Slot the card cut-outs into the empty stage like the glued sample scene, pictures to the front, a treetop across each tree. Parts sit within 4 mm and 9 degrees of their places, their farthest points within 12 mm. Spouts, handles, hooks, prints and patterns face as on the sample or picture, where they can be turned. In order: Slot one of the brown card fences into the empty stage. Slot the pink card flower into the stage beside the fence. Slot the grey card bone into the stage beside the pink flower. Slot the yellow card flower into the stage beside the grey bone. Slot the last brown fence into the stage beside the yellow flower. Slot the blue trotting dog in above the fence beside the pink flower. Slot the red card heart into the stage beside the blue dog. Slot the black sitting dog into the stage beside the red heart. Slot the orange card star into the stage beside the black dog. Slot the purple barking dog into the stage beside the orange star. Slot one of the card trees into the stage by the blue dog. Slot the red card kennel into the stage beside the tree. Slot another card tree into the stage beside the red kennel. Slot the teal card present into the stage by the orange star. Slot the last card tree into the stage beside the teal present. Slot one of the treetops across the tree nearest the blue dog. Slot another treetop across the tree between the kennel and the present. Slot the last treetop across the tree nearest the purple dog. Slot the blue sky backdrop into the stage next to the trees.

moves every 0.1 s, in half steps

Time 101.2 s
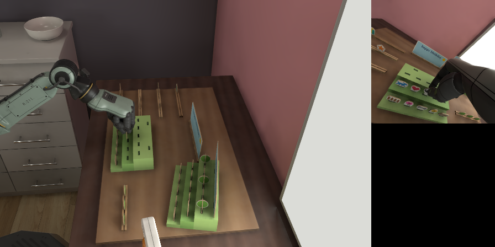C540 R450679458513599502599487492000t520549648i523564650m508554576r486551568e336660432

hold
hold
R500500500
hold
R503502500
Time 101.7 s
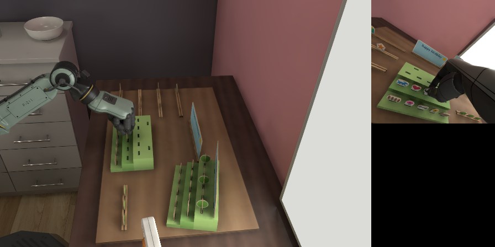C540 R450680458514599502599487492000t520549648i523564650m508554576r486551568e336660432

R503504500500502500500
hold
hold
R500500500
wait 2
R503504500
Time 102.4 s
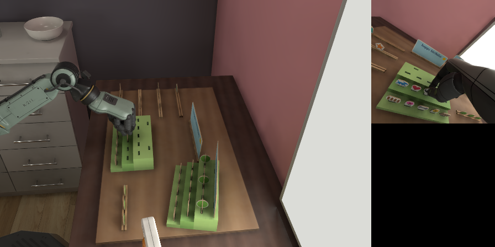C540 R450680458514599502599487491000t520549648i523564650m508554576r486551568e336660432

R504506498
R503504500
hold
R500500500t503512496
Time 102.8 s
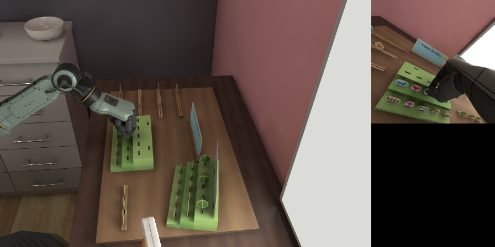C540 R451681458513599502599487491000t520549648i523564650m508554576r486551568e336660432

hold
R500502500
R500506500
R497512500
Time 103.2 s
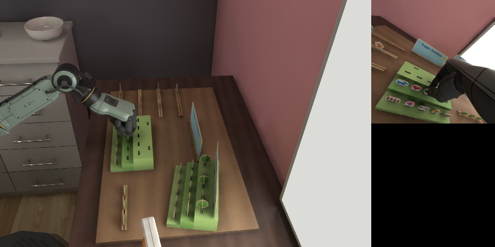C540 R451682458514599502599487491000t520549648i523564650m508554576r486551568e336660432

hold
hold
hold
R500502500t502509497i501492497
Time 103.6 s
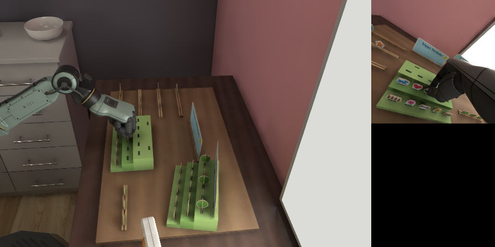C540 R450683458514599502599487491000t520549648i523564650m508554576r486551568e335660432

R500504500t500503499i500497499
Rt500499500i500501500
hold
Rt500499500i500501500
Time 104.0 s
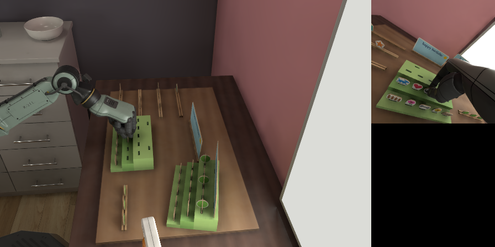C540 R450683458514599502599487491000t520547649i522565650m508554576r486551568e335660432

Ri500501500
R500500500t501497500i500504500
R497496500t500494500i499507500m500499503r500499503
R499482502t500493500i498508500m500500505r500498507
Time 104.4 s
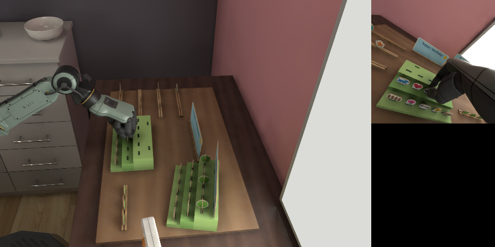C540 R450683458514599502599487491000t520544649i523568650m508554576r486551568e335660432

R502466504t499496500i498507500m500499509r500497508
R511458524t500499500i499502500m500499508r500498508
R522458553i500499500m500501505r500499505
R532472576m500500503r500500503
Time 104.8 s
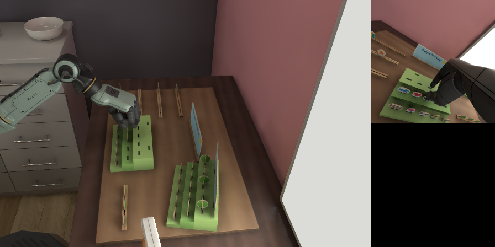C540 R452674463514599502599486491003t520541649i521573650m508552586r487548578e342660435

R538490594m500500503r500500502
R540498598m500499503
R540498598
R540498598m500500501
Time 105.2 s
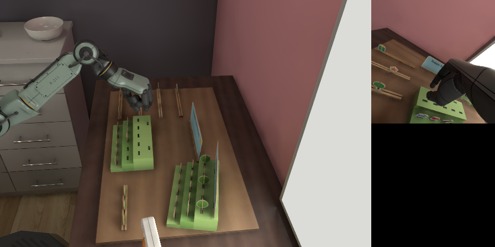C540 R461673484513599501599487491002t520541649i521572650m508552589r487548580e355657444

R539500599m500500501
R539502599
R540508595
R532524579
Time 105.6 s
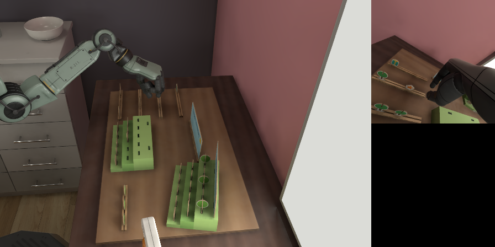C540 R470674506513599501599487491002t520541649i521572650m508552590r487548580e367651457

R522540559
R514542531
R505534509
R500520500
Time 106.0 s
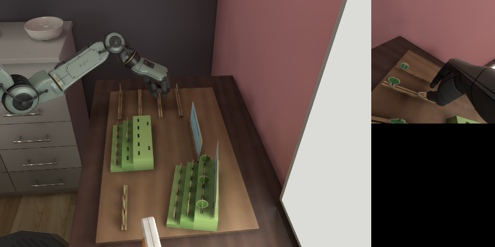C540 R474682515513599501599487491002t520541649i521572650m508552590r487548580e370648461

hold
hold
hold
R501516508t500503500i500497500
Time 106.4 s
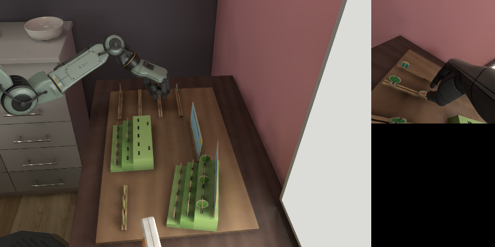C540 R474683515514599502599487491002t520541649i521572650m508552590r487548580e369649460

R500530516t500505500i501496500
R498526512i501495500
R499516504t500505500i501495500
Rt499504500i500496500
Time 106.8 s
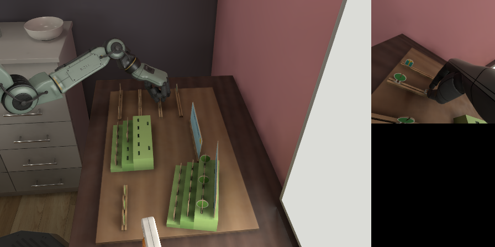C540 R474688517514599502599487491000t520546649i522567650m508552590r487548580e369648461

Rt499504500i500495500
Rt500501499i500498499
Rt501506497i501494497m500500498r500500498
Rt502511496i502490496m500499496r500500496
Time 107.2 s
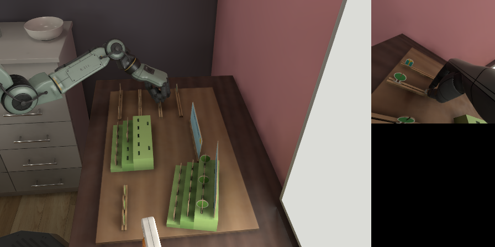C540 R474688517514599502599487491000t519547648i522565650m508552589r487548579e369648461

R500498500t502512496i502489496
R500484500m500500496r500500496
R501466498m500500496r500500497
R499442494m500500496r500500497
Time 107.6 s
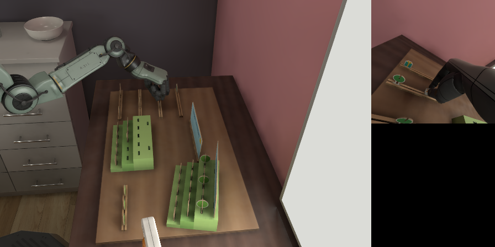C540 R474685517514599502599486491000t520548648i522564650m508552584r487548574e370648461

R496426486m500500496r500501497
R487428462
R478442437m500500496r500501497
R473468415
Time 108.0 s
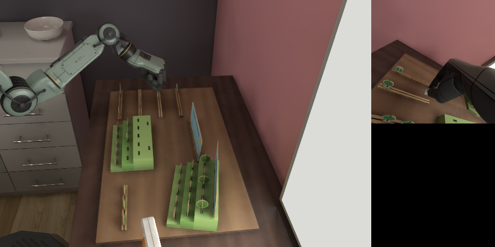C540 R471670509514599502599486491000t520548648i522564650m508552580r487549571e369650458

R470490402m500501497r500501497
R468502398
R468502398
R468502398499500502500m500501498r500502499
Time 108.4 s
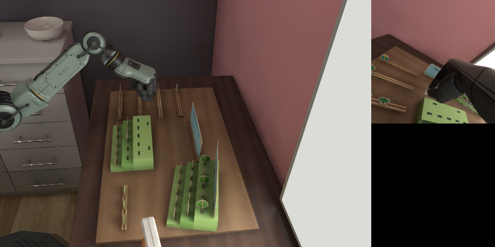C540 R464668487514599502599486491000t520548648i522564650m508553577r486550568e359655447

R468502398
R467502400
R467502400
R469502401
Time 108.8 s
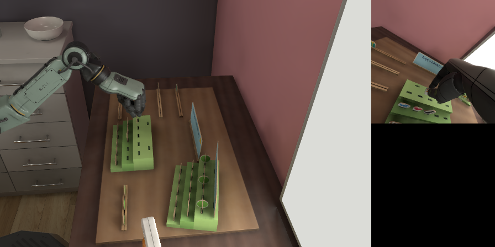C540 R457669465514599502599486491000t520548648i522564650m508554575r486552568e348659437

R470510405
R477532426
R484550452
R493548477
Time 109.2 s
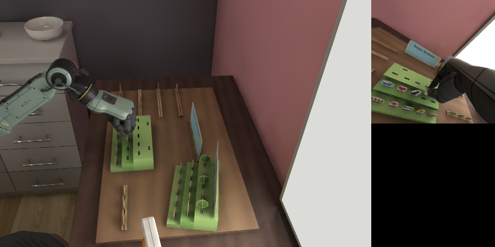C540 R451675448513599502599487491000t520548648i522564650m508554575r486552568e338660432

R498536493
R502518501
hold
R499500502
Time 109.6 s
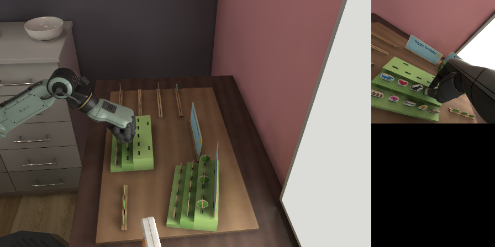C540 R451680447513599502599487491000t520548648i522564650m508554575r486552568e335660432

hold
R500500500
R500500500500498500500
R500502500
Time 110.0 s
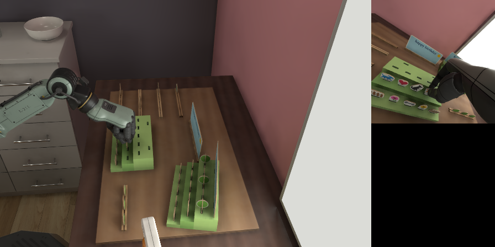C540 R451680447513599502599487492000t520548648i522564650m508554575r486552568e335660432

R501502498500498500500
R503502500
hold
R500500500
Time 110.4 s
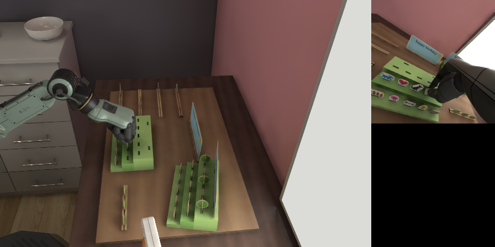C540 R451680447513599502599487493000t520548648i522564650m508554575r486552568e335660432

hold
hold
R501504498
R503508500
hold
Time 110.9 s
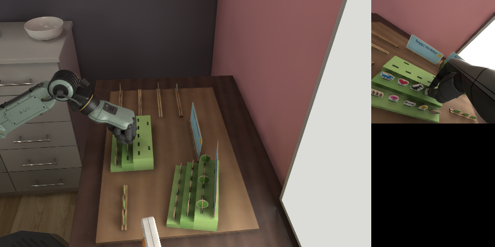C540 R452681447513599502599487493000t520548648i522564650m508554575r486552568e335660432

R500502500
hold
hold
R500506500
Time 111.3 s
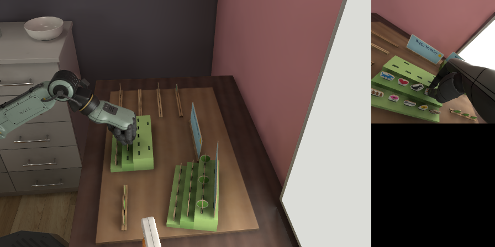C540 R452681447513599502599487493000t520548648i522564650m508554575r486552568e335660431

R500512500
R497510500
hold
hold
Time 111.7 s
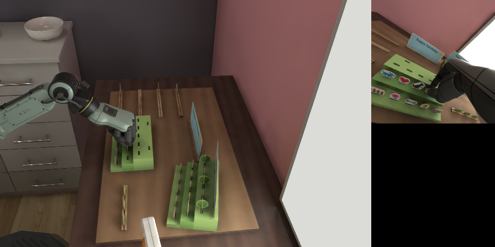C540 R451683447513599502599487493000t520548648i522564650m508554575r486552568e334660431

hold
Rt501508497i501492497
R502502501t500503499i500497499
Rt500499500i500501500
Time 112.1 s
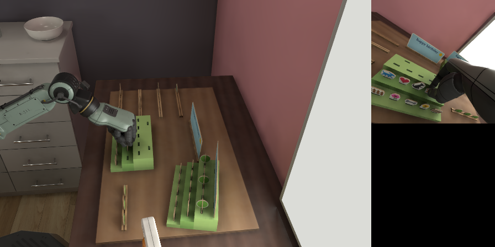C540 R452683447513599502599487493000t519548648i522564650m508554575r486552568e334660431

hold
R498502499t500499500i500501500
Rt500499500i500501500
R498498499t501497500i500503500
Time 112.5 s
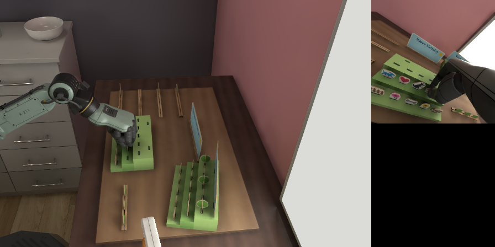C540 R451683447513599502599487493000t519546648i522566650m508554575r486552568e334660431

R500494500t501496500i500504500
R500480500t500497500m500500501r500499501
R499466504t500497500i499503500m500499506r500498505
R493458528i499502500m500497507r500497508
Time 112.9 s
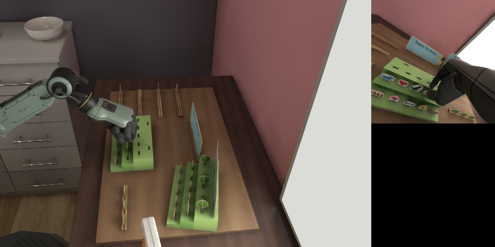C540 R451678448514599502599487492000t520542648i522570650m508553579r487550570e335660432

R488458557m500499509r500497508
R483474583t500499500m500500504r500499506
R477490599i500501500m500500503r500500504
R475498605m500500503r500500503
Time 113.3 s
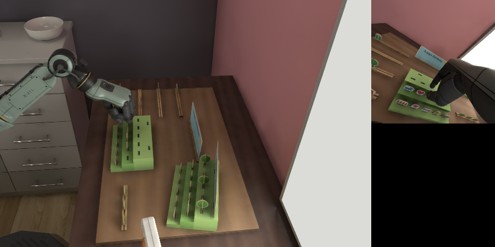C540 R447673467514599501599486492001t520541648i521571650m508552585r487549578e339660434

R477500607
R478500605m500500503
R476500604502500501500m500501503
R477500607
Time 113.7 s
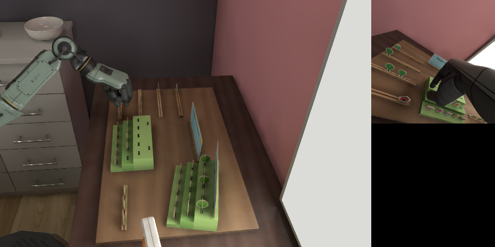C540 R442673491514599501599487492001t520541648i521572650m508552589r487548579e343660439

R477502607
R476500604502500501500
R476498604
R475500605
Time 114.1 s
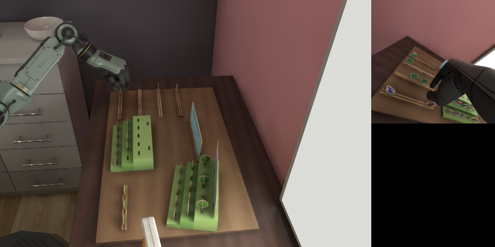C540 R437673514514599502599487492002t520541648i521572650m508553590r487548579e348657450

R476504604500500500500
R479514591
R484524574
R491530544
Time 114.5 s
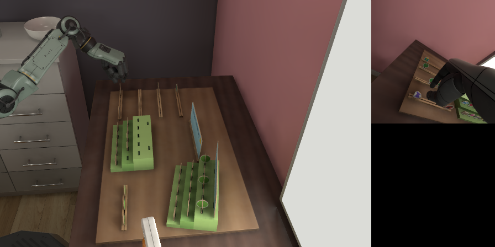C540 R433677533514599501599487491002t520541648i521572650m508553590r487548579e352654462

R498528516
R499518502
hold
hold
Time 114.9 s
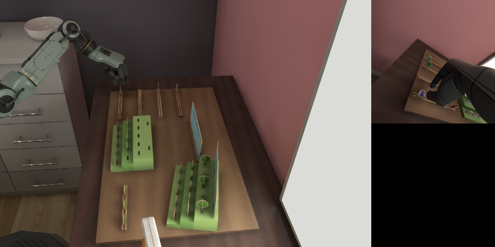C540 R433680534513599501599487492002t520541648i521572650m508553590r487548579e351654462

hold
R500526510t500502500i500498500
R499548517t500503500i500496500
R500540513
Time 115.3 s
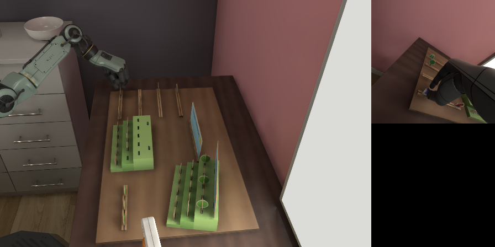C540 R432687536513599501599487492000t520543648i521570650m508553590r487548579e351654462

R500520503t499503500i500496500
R498508499i500496500
Rt500503500i501496500
Ri500496500
